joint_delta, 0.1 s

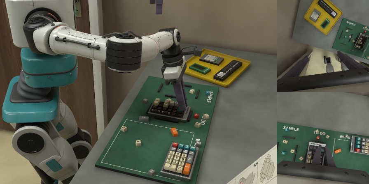R joints 99 48 -109 107 -103 76 88, 502 -250 876, 23 -12 -97, -44 -90 0, 14. L joints 115 35 -92 86 -70 104 -127, 480 180 1100, 0 0 -100, 0 -100 0, 128. Torso joints 343. Base. Camera 182 -1251 1580, 13 84 -53, 99 -15 1

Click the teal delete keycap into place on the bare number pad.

R495501498501491495507494 B500500500
